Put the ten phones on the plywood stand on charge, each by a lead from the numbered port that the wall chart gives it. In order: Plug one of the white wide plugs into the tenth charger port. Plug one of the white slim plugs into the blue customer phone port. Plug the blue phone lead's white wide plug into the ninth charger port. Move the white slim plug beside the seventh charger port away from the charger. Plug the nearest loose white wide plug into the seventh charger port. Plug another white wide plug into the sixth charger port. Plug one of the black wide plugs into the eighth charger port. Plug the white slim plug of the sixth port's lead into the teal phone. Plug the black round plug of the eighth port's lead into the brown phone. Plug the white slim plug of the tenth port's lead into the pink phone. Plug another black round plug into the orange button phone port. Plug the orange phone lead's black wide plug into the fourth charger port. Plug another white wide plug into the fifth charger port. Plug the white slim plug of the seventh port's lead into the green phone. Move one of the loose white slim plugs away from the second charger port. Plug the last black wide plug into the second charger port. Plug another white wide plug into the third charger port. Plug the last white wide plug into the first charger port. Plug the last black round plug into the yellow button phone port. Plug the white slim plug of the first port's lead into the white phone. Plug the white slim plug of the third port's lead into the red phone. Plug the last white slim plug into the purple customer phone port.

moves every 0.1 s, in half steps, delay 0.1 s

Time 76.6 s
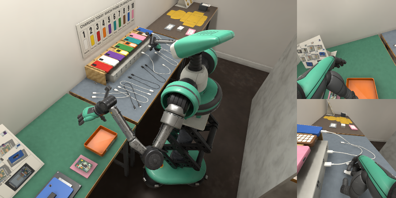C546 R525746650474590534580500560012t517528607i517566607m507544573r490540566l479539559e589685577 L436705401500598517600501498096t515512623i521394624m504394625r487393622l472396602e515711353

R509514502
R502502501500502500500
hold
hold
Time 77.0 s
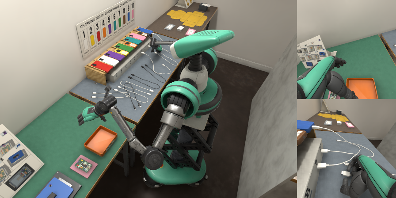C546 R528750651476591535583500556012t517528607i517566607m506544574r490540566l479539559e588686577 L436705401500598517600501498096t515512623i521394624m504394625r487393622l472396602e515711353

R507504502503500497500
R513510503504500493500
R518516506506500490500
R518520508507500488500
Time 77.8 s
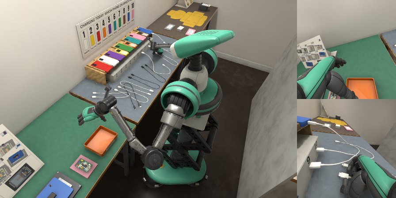C546 R532756653484590540582489556012t517528607i517566607m506544574r490540566l479539559e587689576 L436706401500598517600501498096t515512623i521394624m504394625r487393622l472396602e515711353

R493506496499500502500
R490504492496500507500
R487504491494500510500
R488504493492500510500t500498501
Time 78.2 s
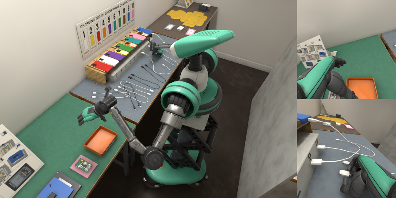C546 R531758652481590539583493556010t517530606i517566607m506544574r490540566l479539559e586689576 L436705401500598517600501498096t515512623i521394624m504394625r487393622l472396602e515711353

R491504496494500510500
R496506499t500497501
R500504498499500502500
Rt500497502
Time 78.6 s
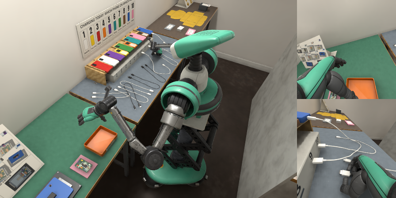C546 R529758651476590536583499556010t518529606i517566607m506544574r490540566l479539559e587689576 L436705401500598517600501498096t515512623i521394624m504394625r487393622l472396602e515711353

Rt500497502
Ri500500501
Rt499500501i500498501
R502500500500496498500t499504500i500495500
R504498501500492498500
R505498503500494500500t500504500i501495500
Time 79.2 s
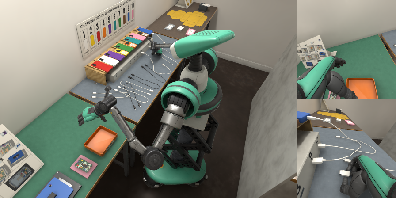C546 R529758651476591535582500557010t518529607i518564608m506544574r490540566l479539559e588689576 L436706401500598517600501498096t515512623i521394624m504394625r487393622l472396602e515711353

Ri501495500
R502502500500498500500t500499500i500499500
R500504500t501504497i501494497m500500499r500500499l500500499
R500508500t501511494i502489493m500500497r500500497l500500498
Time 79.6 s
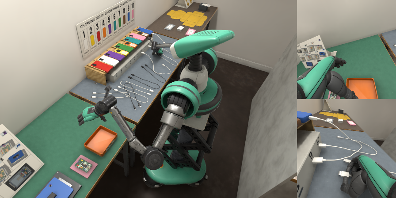C546 R530758651475591534581500559005t518532607i518560609m506544574r490540566l479539559e590688576 L436705401500598517600501498096t515512623i521394624m504394625r487393622l472396602e515711353

R500508500t501516491i503485490l501500497
R500498498i503485491m500500497r500500497
R500486498t501517491i503483491m500500497r500500497l501501498
R497468495m500500497r500500497l500500498
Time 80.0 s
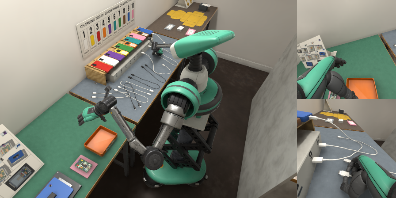C546 R530758651475591534580500560004t519533606i518560607m506544571r490540563l479539556e590689576 L436706401500598517600501498096t515512623i521394624m504394625r487393622l472396602e515711353

R490454486500498500500m500500497r500500497l500500498
R482446467500492500500e520474505
R468444446500484500500m501500497r500501497l500501498e524472504
R457456426500476500500
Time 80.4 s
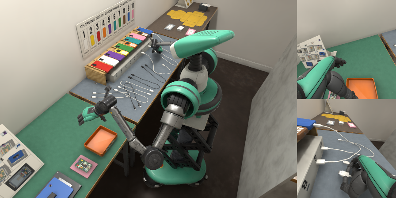C546 R527749647474591533578500562004t519533606i518559608m506544567r491540559l479539554e593685577 L436705401500598517600501498096t515512623i521394624m504394625r487393622l472396602e515711353

R447468410500470500500i504483489m500500497l500501498
R443474403500466500500r499501499
R441476405500466500500
R443488421498472500500m500501499r499501499l500501499
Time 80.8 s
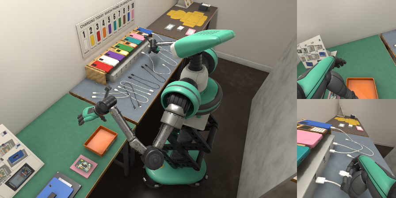C546 R516741629468590528564499577004t519533607i518559608m506544564r490541557l479541552e597682577 L436706401500598517600500498096t515512623i521394624m504394625r487393622l472396602e515711353

R447500443498478500500
R454516474500486500500e469506499
R458530498500492500500r500501499
R459534510
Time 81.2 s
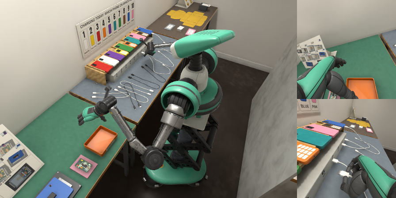C546 R505741616464591522550499586004t519533607i518559608m506545563r490542556l478542551e593683577 L436706401500598517600501498096t515512623i521394624m504394625r487393622l472396602e515711353

R464534511
R473526509500498500500
R481516505
R490506502
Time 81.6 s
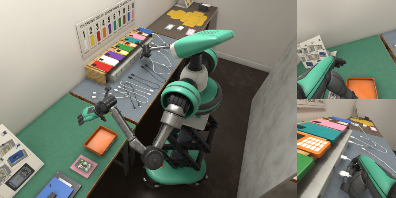C546 R497748618463591520548500588004t519533607i518559608m506545563r490543556l478542551e585687576 L436706401500599517600501498096t515512623i521394624m504394625r487393622l472396602e515711353

R498502500
hold
hold
R498496500502504500500
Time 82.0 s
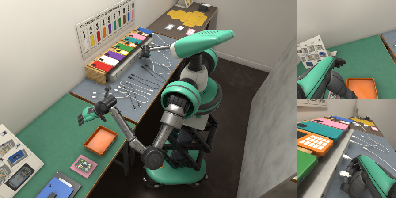C546 R496749619463591520548500588004t519533607i518559608m506545563r490543556l478542551e584687576 L436705401500598517600501498096t515512623i521394624m504394625r487393622l472396602e515711353

R494494501503508497500
R492496502
R490498502
R493498504
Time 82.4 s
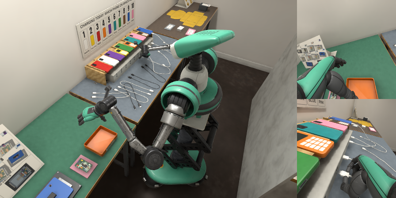C546 R495749619465591523551498586004t519533607i518559608m506545563r490543556l478542551e581688575 L436706401500598517600500498096t515512623i521394624m504394625r487393622l472396602e515711353

R495500503
R497502503
R497502503
R496500501500502500500
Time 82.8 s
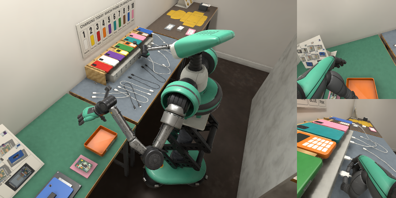C546 R494749620465591523551498586004t519533607i518559608m506545563r490543556l478542551e580688575 L436705401500598517600501498096t515512623i521394624m504394625r487393622l472396602e515711353

R494500501500506500500t500517490r500501500
R492498502500510500500
R490498502500512500500
hold
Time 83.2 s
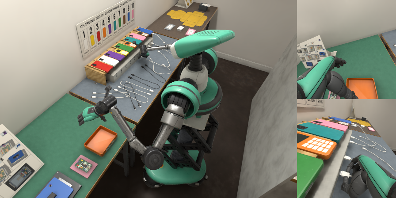C546 R493749620466591524555498584004t517533606i518559608m506545563r490543556l478542551e578689574 L436705401500598517600501498096t515512623i521394624m504394625r487393622l472396602e515711353

hold
R496500501
hold
hold
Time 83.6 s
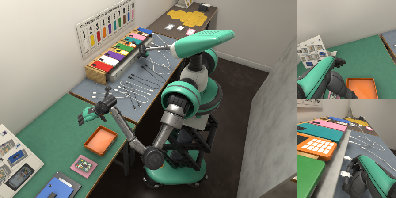C546 R493749620467591526557498582004t515533606i518560608m506545563r490543556l478542551e576689574 L436705401500598517600501498096t515512623i521394624m504394625r487393622l472396602e515711353

hold
R494498501498504492500
R490496502495506489500
R490500502504506507500
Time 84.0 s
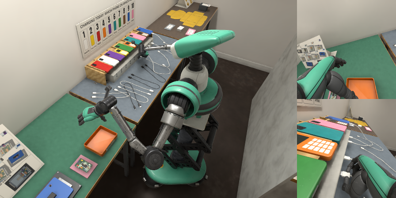C546 R493749620469592526558497581004t515533606i518560608m506545563r490543556l478542551e575689573 L436705401500598517600501498096t515512623i521394624m504394625r487393622l472396602e515711353

R490504502512506522500t504516491i504483488
R493502504506504507500
R489496505495502489500e471492493
R489498505502500501500e492492500
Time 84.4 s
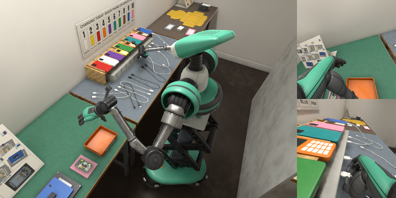C546 R492749621468590529562497579004t514533606i518560608m506545563r490543556l478542551e574690573 L437705401500598517600501498096t515512623i521394624m504394625r487393622l472396602e515711353

R489502505512500524500
R491504504508500517500
R489498505500498500500
R487498505500498498500
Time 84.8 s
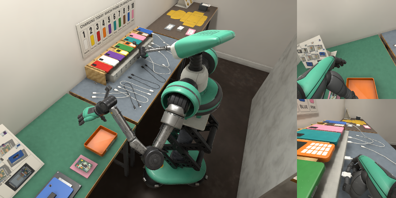C546 R491749621461586533562498578004t514534606i518560608m506545563r490543556l478542551e575690573 L437705401500598517600501498096t515512623i521394624m504394625r487393622l472396602e515711353

R485498506502500501500t506516492
hold
R493500504500500502500
hold
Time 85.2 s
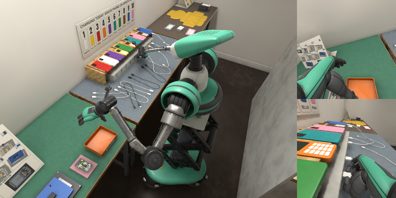C546 R490749622462586534562497578004t514534606i518560609m506545563r490543556l478542551e574690573 L436705401500598517600501498096t515512623i521394624m504394625r487393622l472396602e515711353

hold
R494500501t505512494i503486491
R498500500t502504498i501495497
R500500500t500499500i500501500
R500500500t500498500
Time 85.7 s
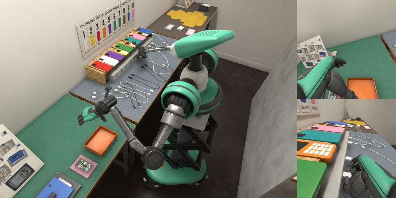C546 R490749621461586534562497579004t514534606i518560609m506545563r490543556l478542551e575690573 L436705401500598517600501498096t515512623i521394624m504394625r487393622l472396602e515711353

R502498500t500497500i500502500
R502496500t500497500i500502500
R505488497t500496500i499505499m500500502r500499501l500499501
R508480492t502498501m500499505r500500503
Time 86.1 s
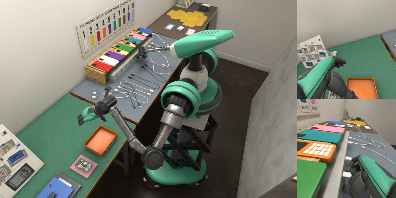C546 R490748621461586534562497579008t514531606i518562609m506545563r490543556l478542551e575690573 L436706401500598517600500498096t515512623i521394624m504394625r487393622l472396602e515711353

R513476476498502499500t503499501i500502500m500500506r500498506l501498505
R518478454495504495500m500500506r500499503l501499504
R519490421492504494500m500500505r500498505
R521506396490506494500m500499504r500499505l500500502
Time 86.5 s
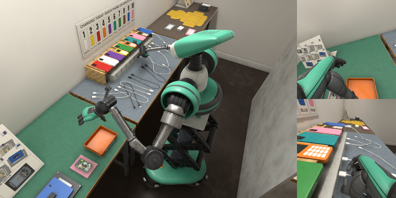C546 R493744618462586533563498578012t516529606i518566608m506544569r490542560l478540554e578688575 L436706401500598517600500498096t515512623i521394624m504394625r487393622l472396602e515711353

R520520392490506494500t501500500m500499503e495508497
R515526403492504494500l500500502e488510495
R506526433m500500501e486510493
R499524463497502497500l500500502e486512493
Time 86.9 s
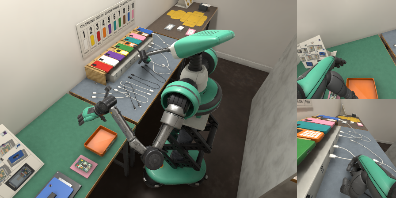C546 R497747594467590529565500576011t517528607i518566608m506543574r490540565l478540557e578690574 L436706401500598517600500498096t515512623i521394624m504394625r487393622l472396602e515711353

R498514484
hold
Rl501500501
hold
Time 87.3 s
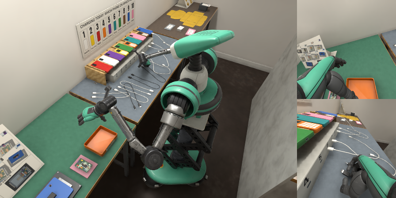C546 R497750589469591528566499575011t517528607i518566608m506543574r490540566l478540559e576692573 L436706401500598517600500498096t515512623i521394624m504394625r487393622l472396602e515711353

R500500502
R505504503503500497500
R510508506509500494500
R513514509514500488500
R516518513515502486500
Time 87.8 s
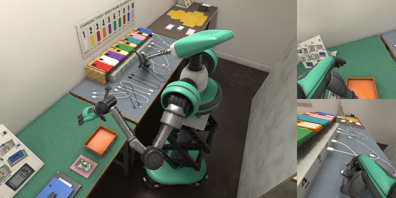C546 R498751590471590531566496575011t517528607i518566608m506543574r490540566l479539559e576692573 L436706401500598517600501498096t515512623i521394624m504394625r487393622l472396602e515711353

R513522509512502491500
R507522504507500494500
R502518500
R499512496500500500500
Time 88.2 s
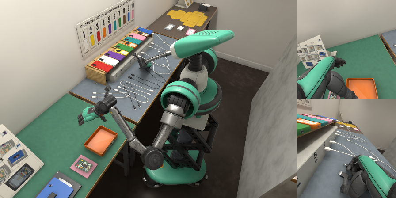C546 R501755592477590538566485574011t517528607i518566608m506543574r490540566l479540559e574694572 L436706401500598517600500498096t515512623i521394624m504394625r487393622l472396602e515711353

R494508493497500503500
R491504490492500508500
R489504488486500512500t500498500
R491504490485500514500
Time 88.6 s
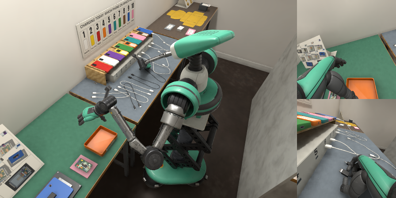C546 R500757591475590536566488574010t518530606i518566608m506543574r490540566l479540559e574695571 L436705401500598517600501498096t515512623i521394624m504394625r487393622l472396602e515711353

R494504493488500511500t499497501
R500504498493500506500
R500504498
Ri499500500
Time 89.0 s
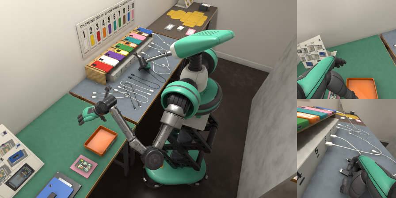C546 R498758589468590529567500575012t518528606i518566608m506543574r490540566l479539559e576695572 L436705401500598517600501498096t515512623i521394624m504394625r487393622l472396602e515711353

hold
hold
R503500503498494500500t500504500i500495500
R504498507500488500500
R503498505500490500500
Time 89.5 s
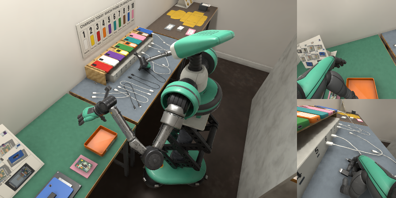C546 R499758590467591527564501576009t517529606i518564608m506543574r490540566l479539559e577695572 L436706401500598517600500498096t515512623i521394624m504394625r487393622l472396602e515711353

Rt500503500i501495500
R500500502i501495500
R500504500t500498500i500499500
R500508500t501504497i501495496m500500498r500500499l500500499
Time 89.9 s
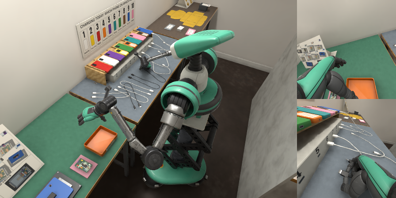C546 R499758590466591526562500579005t517532607i518560608m506543574r490540566l479539559e579694573 L436705401500598517600501498096t515512623i521394624m504394625r487393622l472396602e515711353

R500510500t501512494i502489493m500500497r500500497l500500497
R500500500t502516492i503485491m500500497
R500488502m500500497r500500497l501500497
R502476508t501517491i503483491m500500497r500500497l501501498e503484505
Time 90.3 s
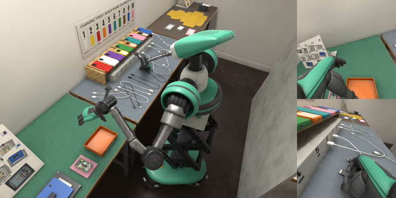C546 R499758590467591526562500579004t518533606i518560607m506543571r490540563l479540557e579694573 L436706401500598517600501498096t515512623i521394624m504394625r487393622l472396602e515711353

R506466515500498500500m500500497l501501498
R510458531m500500497r500500497l500500498
R515454550500496500500
R520456573500494500500i502483489m500500497r500501497l500500498
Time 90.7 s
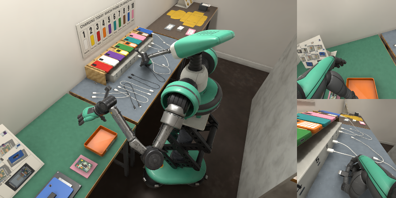C546 R500750595466591525561500579003t517533606i520559609m506544567r490540560l479540554e581690575 L436706401500598517600500498096t515512623i521394624m504394625r487393622l472396602e515711353

R525462591500490500500
R528470604500488500500t503516491m500500497r500501498l500501498
R532478612502488500500e545472507
R535482615502488500500
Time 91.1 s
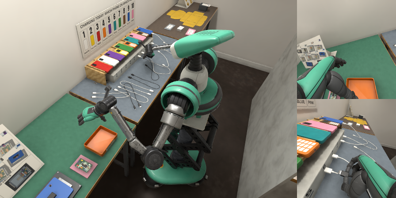C546 R506743615465591523555501584003t517533606i519559609m506544564r490541557l478541552e591685577 L436706401500598517600500498096t515512623i521394624m504394625r487393622l472396602e515711353

R532482614500488500500m500502499r499501499l500501499
R528488604500490500500
R523496593502492501500
R514512573502492501500
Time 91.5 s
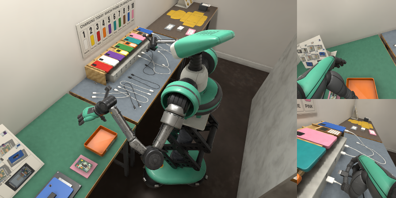C546 R512740638463591520548501588004t518533606i519559609m506545563r490542556l478542551e596682578 L436705401500598517600501498096t515512623i521394624m504394625r487393622l472396602e515711353

R505526552
R496536532500498500500
R490538519
R492532510
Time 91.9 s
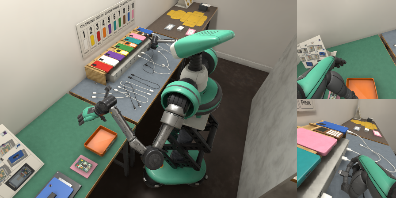C546 R513745649462591518545501589004t518533606i519559609m506545563r490542556l478542551e594684577 L436706401500598517600501498096t515512623i521394624m504394625r487393622l472396602e515711353

R495520505
R497508503
hold
hold
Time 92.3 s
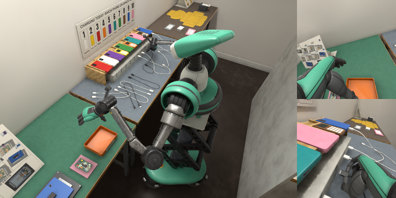C546 R512749650462591519545500589004t518533606i519559609m506545563r490542556l478542551e590686577 L436705401500598517600501498096t515512623i521394624m504394625r487393622l472396602e515711353

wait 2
R502500500500498500500
R500498500500500500500
R495498503
R491496504500502498500
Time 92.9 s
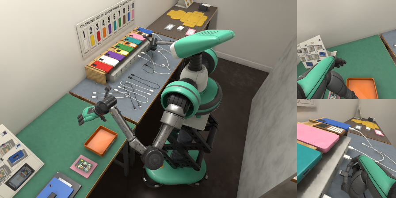C546 R512749650462591519545500589004t518533606i519559609m506545563r490542556l478542551e591686577 L436705401500598517600501498096t515512623i521394624m504394625r487393622l472396602e515711353

R491498504
R492500502
R497502503
R499502502500502502500
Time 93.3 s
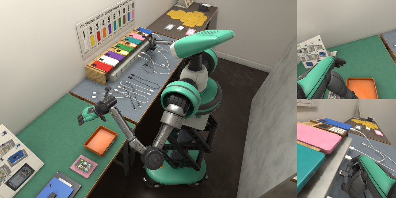C546 R510749651463591519546500589004t518533606i519559608m506545563r490542556l478542551e588686577 L436706401500598517600500498096t515512623i521394624m504394625r487393622l472396602e515711353

R497500503
R492500502500504500500e485494499
R490498500500508500500
R490498500500508500500
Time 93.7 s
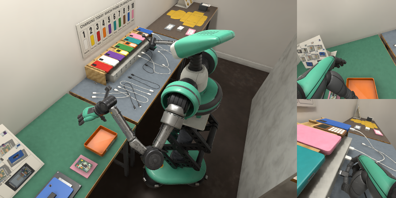C546 R510749651463591519547500588004t517533606i519559609m506545563r490542556l478542551e586686576 L436705401500598517600501498096t515512623i521394624m504394625r487393622l472396602e515711353

Rt505516491i503483488r500501500
hold
hold
hold
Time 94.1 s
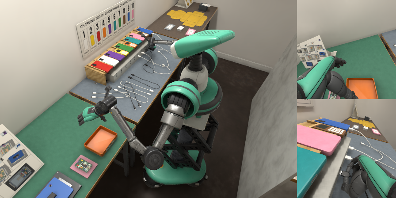C546 R509749651464591521550500586004t517533606i518559608m506545563r490543556l478542551e585686576 L436705401500598517600501498096t515512623i521394624m504394625r487393622l472396602e515711353

hold
hold
hold
hold
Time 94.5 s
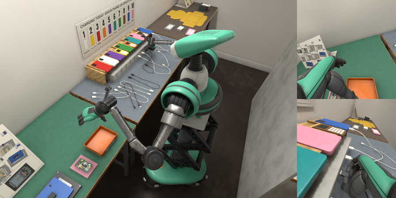C546 R509749651464591521550500586004t518533606i518559608m506545563r490543556l478542551e585686576 L436705401500598517600501498096t515512623i521394624m504394625r487393622l472396602e515711353

hold
hold
R493498506496500493500
R491498506496498491500
R491500506504498507500
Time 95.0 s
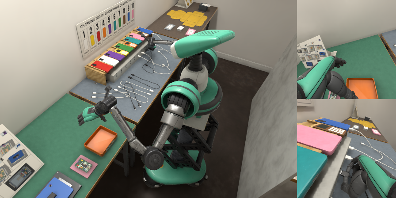C546 R509749651466592520550500586004t518533606i518559608m506545563r490543556l478542551e583686576 L436705401500598517600501498096t515512623i521394624m504394625r487393622l472396602e515711353

R493504506510498524500
R491502506504500509500
R489496507495500489500
R487498505500500502500
